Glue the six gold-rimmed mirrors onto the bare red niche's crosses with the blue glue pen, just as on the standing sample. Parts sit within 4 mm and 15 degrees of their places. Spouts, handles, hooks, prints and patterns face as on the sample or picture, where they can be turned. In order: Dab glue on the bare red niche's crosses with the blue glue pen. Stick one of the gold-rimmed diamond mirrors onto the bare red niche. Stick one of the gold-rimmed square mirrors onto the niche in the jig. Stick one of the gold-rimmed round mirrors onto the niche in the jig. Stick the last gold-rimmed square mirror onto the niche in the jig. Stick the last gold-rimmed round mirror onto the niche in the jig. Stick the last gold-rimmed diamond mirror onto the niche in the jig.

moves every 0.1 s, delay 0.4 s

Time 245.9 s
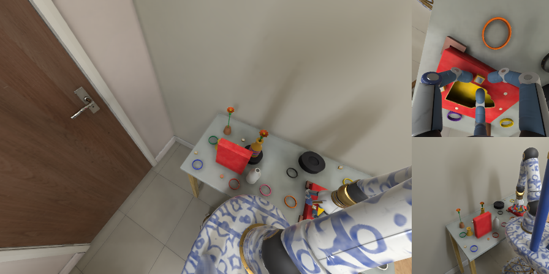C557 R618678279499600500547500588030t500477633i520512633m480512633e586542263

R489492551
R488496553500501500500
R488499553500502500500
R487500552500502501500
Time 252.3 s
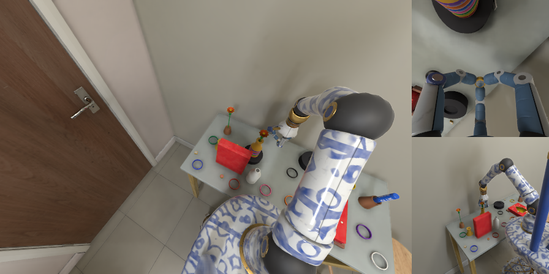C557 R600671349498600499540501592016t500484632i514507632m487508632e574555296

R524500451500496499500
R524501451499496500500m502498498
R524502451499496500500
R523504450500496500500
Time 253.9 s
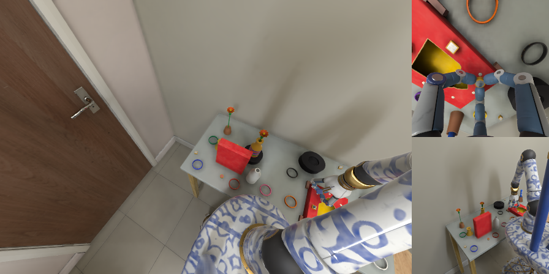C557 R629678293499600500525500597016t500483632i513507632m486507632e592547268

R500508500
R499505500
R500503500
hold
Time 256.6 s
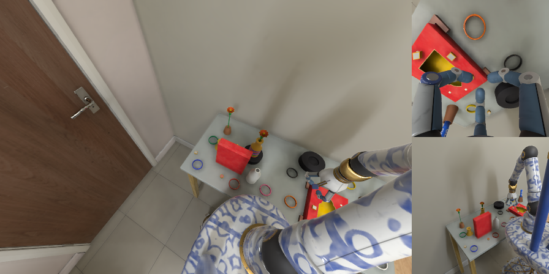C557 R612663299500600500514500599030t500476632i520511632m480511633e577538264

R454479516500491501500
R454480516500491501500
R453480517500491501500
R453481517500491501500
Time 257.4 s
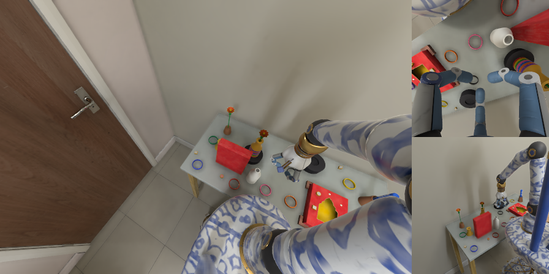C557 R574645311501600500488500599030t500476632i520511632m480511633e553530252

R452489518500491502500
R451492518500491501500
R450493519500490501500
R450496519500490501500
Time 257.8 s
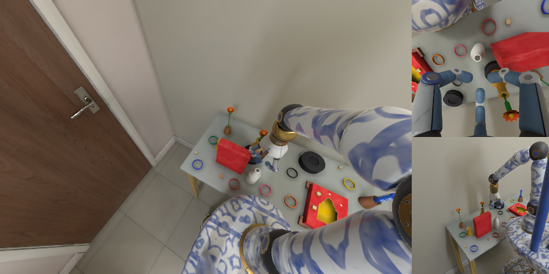C557 R551638319500600499473501596030t500476632i520511632m480511633e549530251

R450499519500491501500
R451504519501491501500
R452508519501490501500
R454515519500490500500
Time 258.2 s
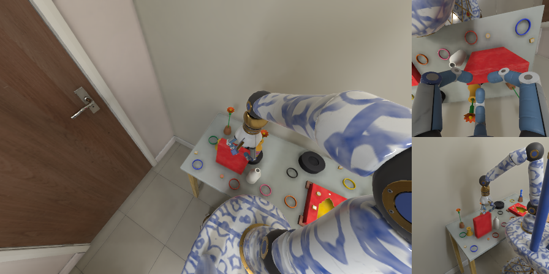C557 R531636326500600499461501592030t500476632i520511632m480511633e549531259

R457523519500491500500
R462530518501491501500
R469537517501491501500
R475543517501491501500
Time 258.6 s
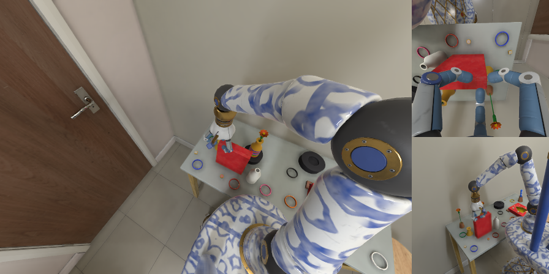C557 R510640334501600499448501585030t500476632i520511632m480511633e547536274

R479546516501492501500
R483548515500493501500
R484549514500493501500
R487546513501494501500
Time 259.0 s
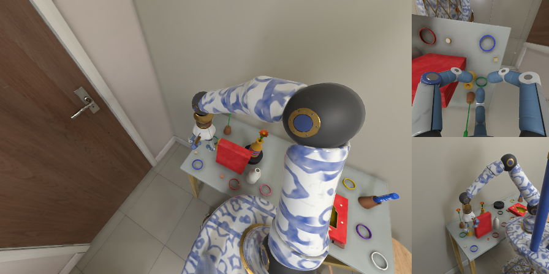C557 R495655341501600499437501577030t500476632i520511632m480511633e541547292

R489542511501495501500
R493534508501496500500
R497524504
R500513502
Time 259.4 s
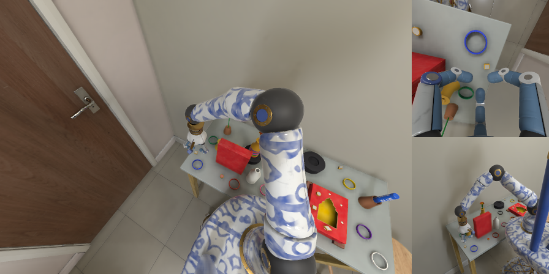C557 R488676347500600498429501571030t500476632i520511632m480511633e534561305

hold
hold
hold
hold
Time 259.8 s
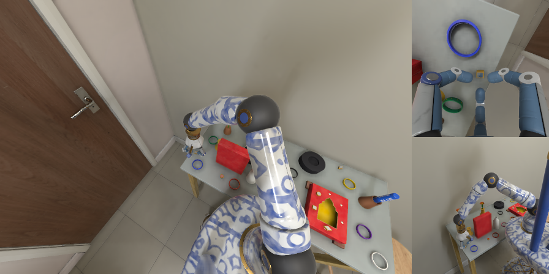C557 R486687349500600499427501568030t500476632i520511632m480511633e530569310

R500507500
R500513500500501501500
R500513500
R500510500
R500506500
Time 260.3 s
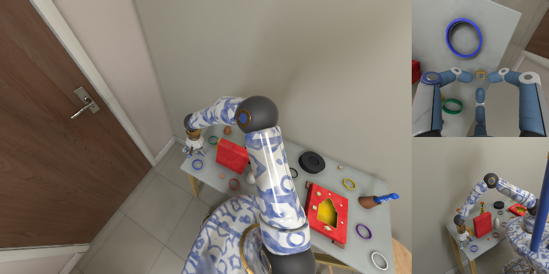C557 R486688349500600499427501568030t500476632i520511632m480511633e530569310

R501503500
hold
hold
R500501500
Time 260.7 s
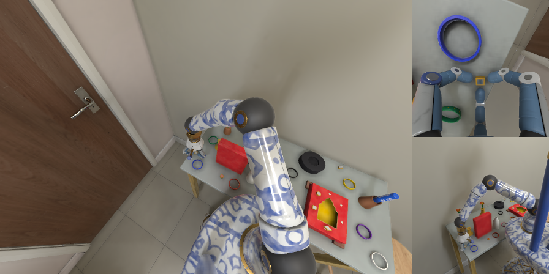C557 R485693349499600499427500569030t500476632i520511632m480511633e529572312

hold
Rt500503500i498499500m502499500
R500500499t500505501i496498501m504498501
hold
Rt500504500i496498500m504498500
R500501500t500504500i496497500m504497500
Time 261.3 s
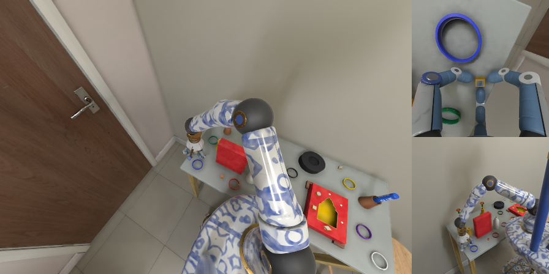C557 R486693349499600499427500569029t500477632i519511632m481511632e529572312

Rt500504500i496497500m504497500
Rt500499500i500499500m504497500
Rt500500499i498499499m501499499
Rt500502498i496497497m503498497
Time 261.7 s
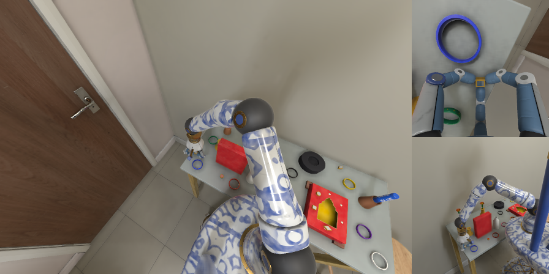C557 R485693349499600499427500569018t500483632i515509633m486509632e529572312

Ri496498497m502499498
Rt500503499
Rt500502499i498498499
hold
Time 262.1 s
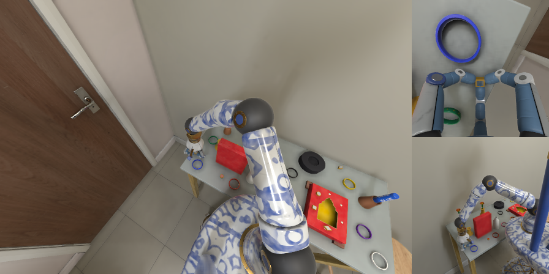C557 R485693349499600499427500569016t500483632i514508632m487507632e529572312

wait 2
R500499500
R500493500
R501484497
R504474488
R507467478500498500500
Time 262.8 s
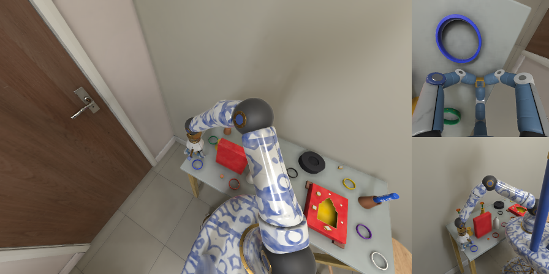C557 R485693349499600499427500569016t500483632i514508632m488507632e529572312

R511466468500497499500
R515468462500497499500i497497498
R518470459499497500500
R521471459499497500500t500503499i496497498
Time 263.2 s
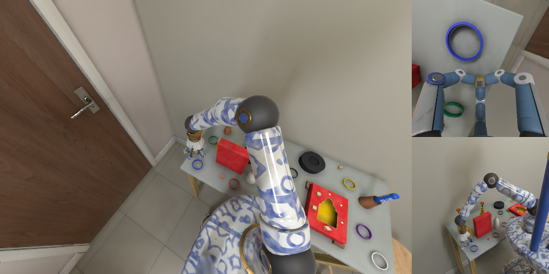C557 R487685346499600499427500568016t500483632i514508632m488507632e532563306

R524471460
R527471462
R532472467498499500500
R536472471
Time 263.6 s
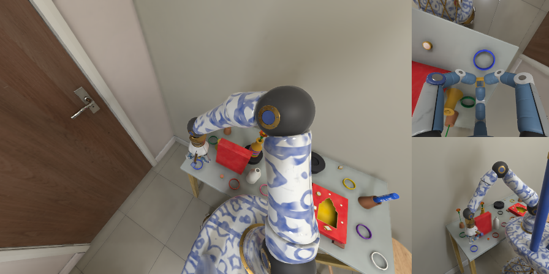C557 R494671329499600500424499565016t500483632i514508632m488507632e538547291

R539473476498501500500
R543475480498502500500
R546477484497502500500
R547478488498502500500
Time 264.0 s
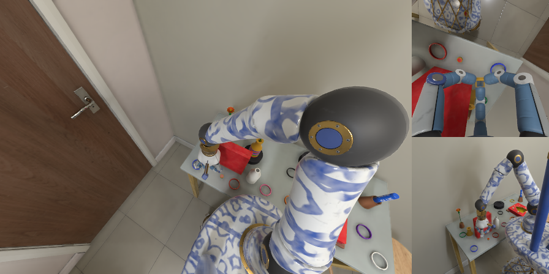C557 R507658314499600500423499564015t500483632i514508633m488507632e546534270

R549481490498503500500
R551483490498504500500
R552486490498504500500
R552488489498503499500
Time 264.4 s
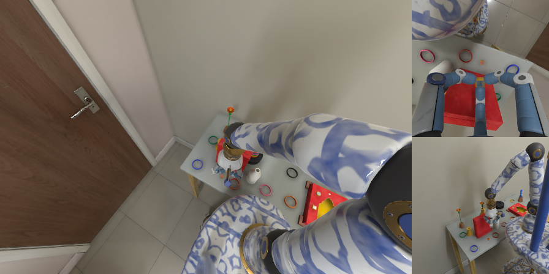C557 R529646306498600498425500566015t500483632i514508633m488507632e545529247

R553492488498503499500
R553495486499504499500
R553499484499504499500
R552502482499504499500
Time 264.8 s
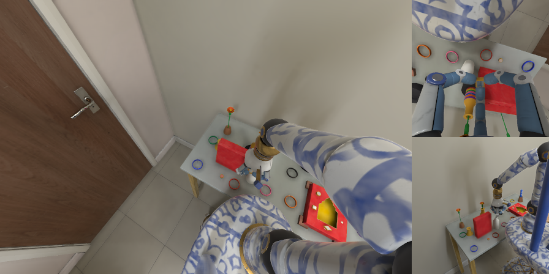C557 R548640302497600496428500570015t500483632i514508633m488507632e542529238

R551505479499504499500
R548508477500504499500
R547511474500504498500
R545513471500504498500
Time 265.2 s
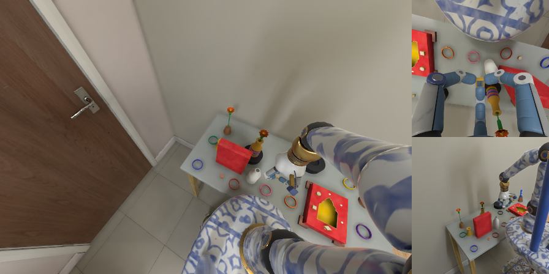C557 R571639295496600495432501573015t500483632i514508633m488507632e544529239

R543516469500503498500
R541518468500503498500
R539519467500503498500
R539520467501503498500i497496497m501498499
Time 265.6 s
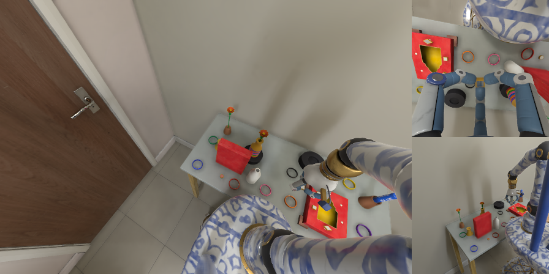C557 R592643285496600496437501577015t500483632i514508633m488507632e550529243

R539522467501504498500
R539524468500504498500
R541525472500503499500e544513505
R541526477500503499500
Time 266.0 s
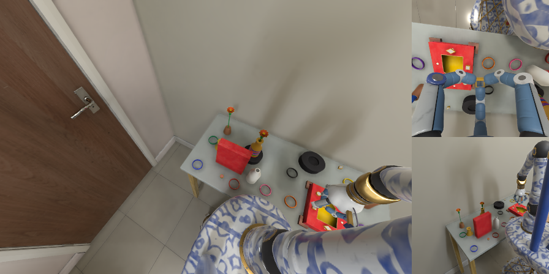C557 R609651271497600497440500580015t500483632i514508633m488507632e562530248

R539526488500503498500
R535525501500503498500
R529525513500502498500
R524524520501502498500
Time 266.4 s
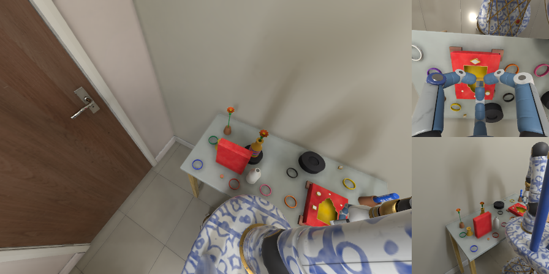C557 R626662259497600499445499583015t500483632i514507632m487506632e580536250

R515519517
R506514510m501500500
R502508504i497497498
Rt500502498i498498498
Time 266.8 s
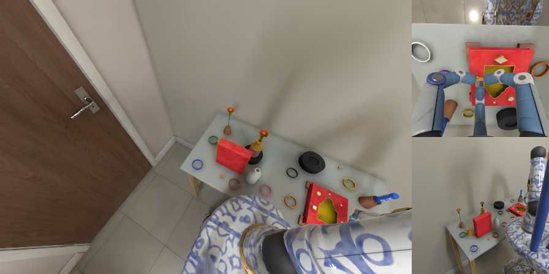C557 R640673261498600500448499585015t500483632i514507632m487506632e595545255

hold
hold
R500505499
R500511498
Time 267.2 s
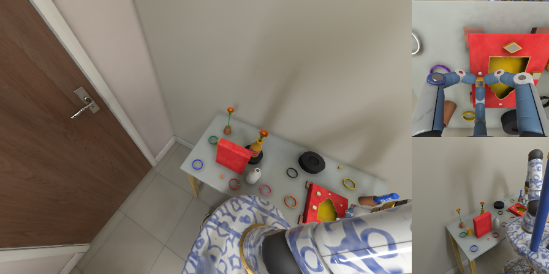C557 R643678265499600500449499586016t500483632i514507632m487507632e598548257

R500511499
R500508500
R500505500
R500503500
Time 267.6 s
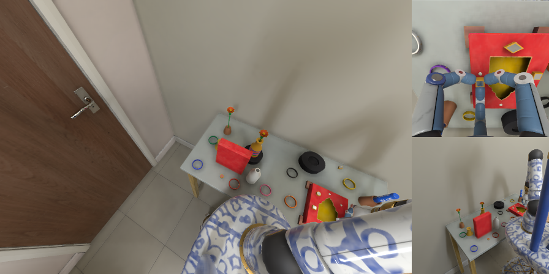C557 R643680264500600500449500586016t500483632i514508632m487507632e600549257

hold
hold
Rt500502499i498498499m500499500
Rt500501500i499499500m500499500
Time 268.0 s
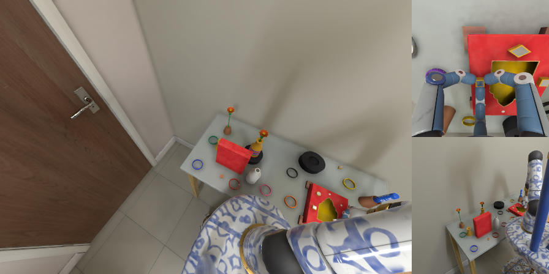C557 R643683264499600500449499586016t500483632i514508632m487507632e601550257

Rt500499500i501500500m499500500
Rt500498500i501501500m499501500
Rt500498500i502501500m498502500
Rt500498500i503501500m497502500
Rt500496500i505503500m494503500
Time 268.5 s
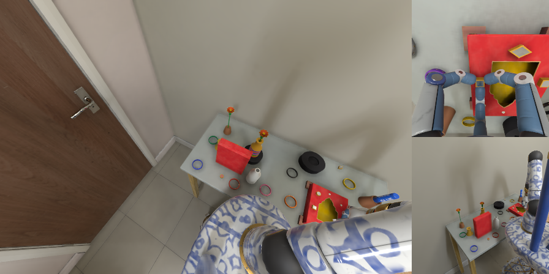C557 R643683264500600500449499586016t500483632i514508632m487507632e602550257

Rt500496500m495503500
hold
hold
R500499500
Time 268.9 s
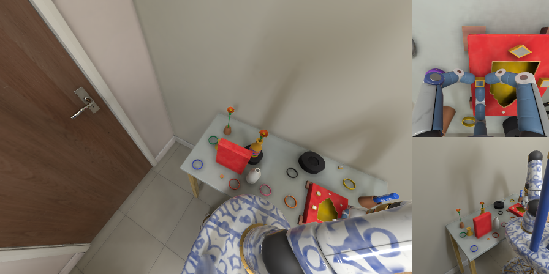C557 R643683264500600500449499586021t500480632i516509632m485509632e602550257

R500493500
R498484501
R492474504500498500500
R484467509499496500500
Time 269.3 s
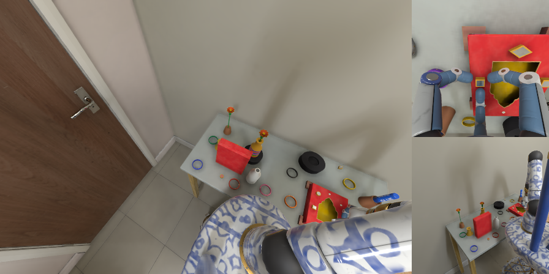C557 R643683264499600500449499586030t500477632i520511632m480511632e601550257

R474467514499493501500
R465469519500491501500
R460472521499490501500
R458475522499489501500
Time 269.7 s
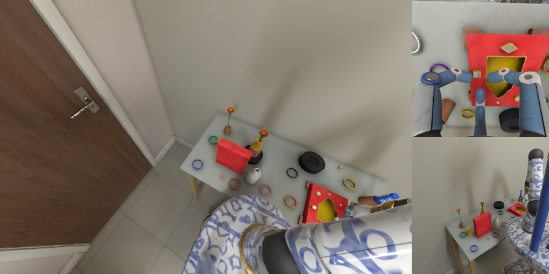C557 R639673266500600500446500584030t500476632i520511632m480511632e592543257

R457477522499489501500
R457478522499489501500
R456479523500489501500
R456481523500489502500
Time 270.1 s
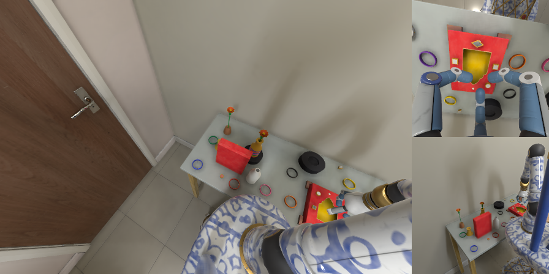C557 R623660275500600499434501575030t500476632i520511632m480511632e575535254

R455481523499488502500
R455482523499488501500
R454484521499488502500
R452485520499488502500
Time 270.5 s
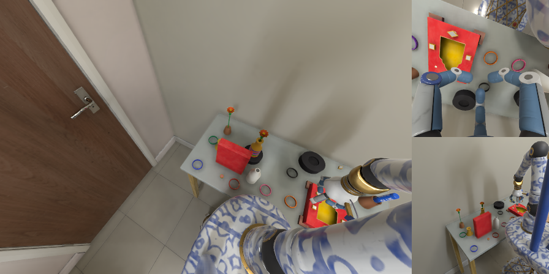C557 R601649286500600497421502561030t500476632i520511632m480511632e559530249

R451487519500488502500
R450489517500488502500
R449492515500487502500
R448495514500487501500
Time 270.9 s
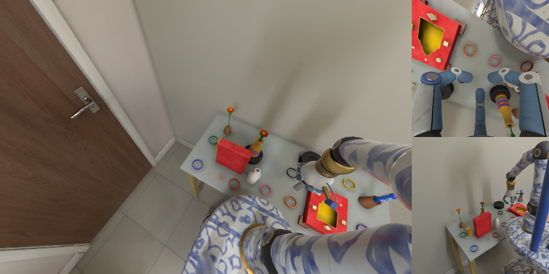C557 R583643293500600495412502548030t500476632i520511632m480511632e548529243

R448501512501488501500
R448507512501488501500
R450515511501489501500
R452522511501490501500
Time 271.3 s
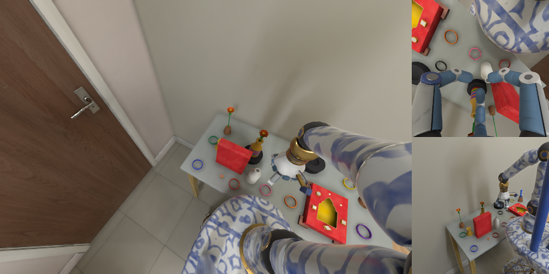C557 R561639300501600495405502530030t500476632i520511632m480511632e543529238

R456529510502491501500
R460535510503492501500
R465540509503494500500
R470544509503495500500
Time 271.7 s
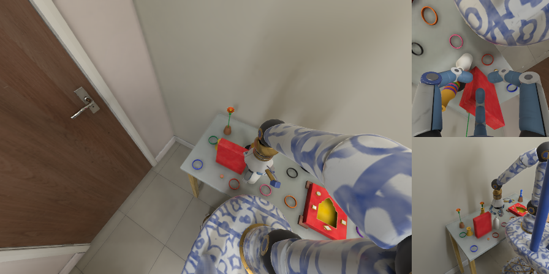C557 R539645304503600496401503514030t500476632i520511632m480511632e545529245

R476547512503495501500
R483549514504496501500
R491545514504497501500
R497539513503497501500
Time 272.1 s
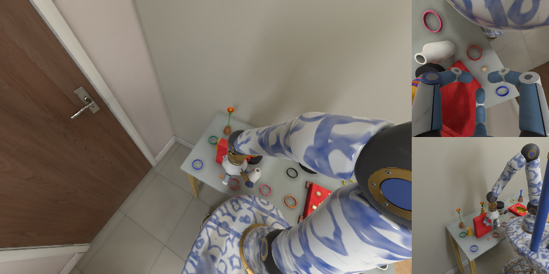C557 R524662308504600500400504504030t500476632i520511632m480511632e548533267

R500528509
R500518505
R501509502501500500500
hold
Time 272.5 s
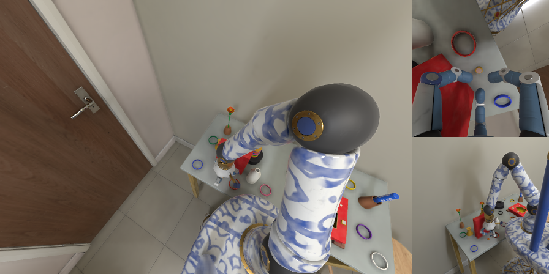C557 R520683314503600504400503499030t500476632i520511632m480511632e541544288

R500500500
hold
R500501500
R500507500
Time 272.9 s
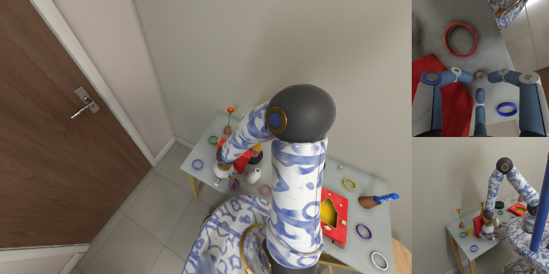C557 R520687315503600505400503498030t500476632i520511632m480511632e537547291

R500512501
R500512501
R501510501
R501507501
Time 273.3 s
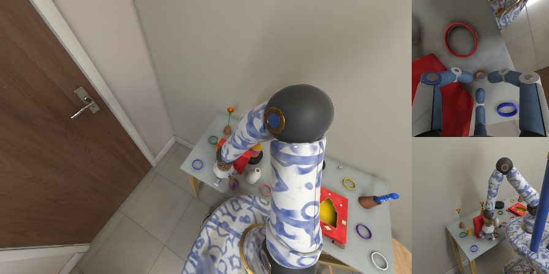C557 R520688315503600505400503498030t500476632i520511632m480511632e535548292

R500504500
hold
R500500500
Ri501500502
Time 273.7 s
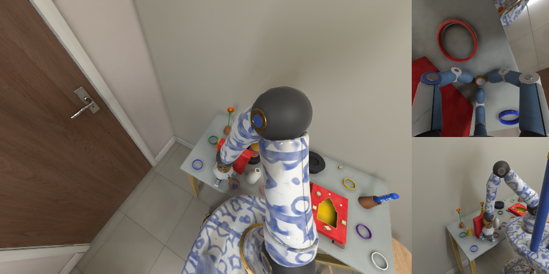C557 R520693315503600505400503498030t500476632i520511632m480511632e531551295

hold
Rt500503500i499500501m502499500
Rt500505501i496498501m504498501
R500500500
Rt500504500i496498500m504498500
R501501501t500504500i496498501m505497500
Rt500504500i496498501m505497500
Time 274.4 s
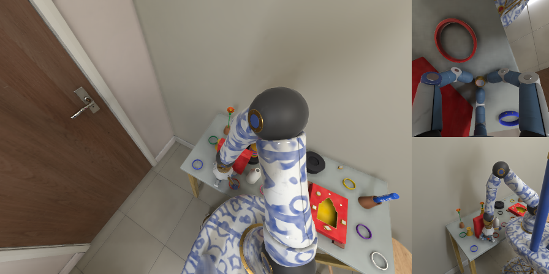C557 R520693315503600505400503498028t500478632i519511632m481511632e531551295

R500501500t500504500i496498501m505497500
Rt500500499i498499499m502499498
Rt500501497i497499497m504498496
hold
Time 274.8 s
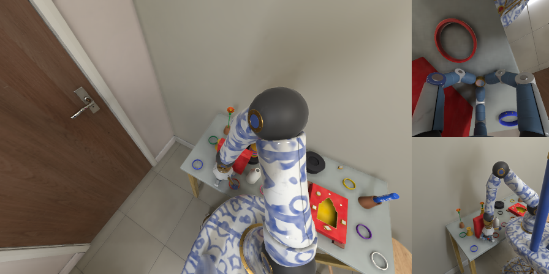C557 R520693315503600505400503498016t500484633i514508632m486508633e531551295

R500499500i498499499
R500492500t500502499m503499498
R500484498
R500471494
